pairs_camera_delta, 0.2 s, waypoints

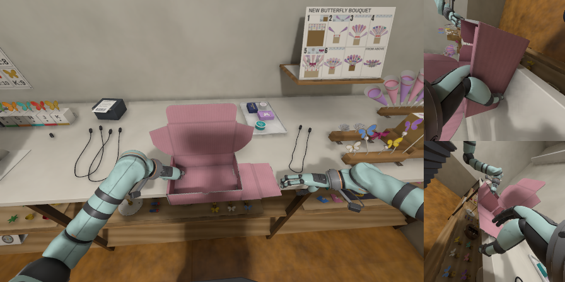R 282 171 571, -45 56 69, -86 -47 -17, 57, tips 13 4 104, 17 74 106, 3 74 105. L -145 137 621, -11 30 95, -99 -2 -11, 7, tips 12 -29 104, 18 -46 103, 4 -50 104. Base. Camera 1369, 1 -71 -70

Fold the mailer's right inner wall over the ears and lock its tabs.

R: position x=+24 y=+24 z=+24 rotation rx=+2.5 ry=-6.7 rz=+6.6 grip=-1 thumb thumb_x=+0 thumb_y=+0 thumb_z=+0 index index_x=+0 index_y=+0 index_z=+0 middle middle_x=+1 middle_y=-1 middle_z=+0 | L: position x=-2 y=+6 z=+7 rotation rx=+0.6 ry=+0.1 rz=+0.2 grip=-6 thumb thumb_x=+2 thumb_y=-8 thumb_z=-3 index index_x=+0 index_y=+3 index_z=-1 middle middle_x=+0 middle_y=+0 middle_z=+0 | base forward=+0 left=+0 turn_left=+0.0
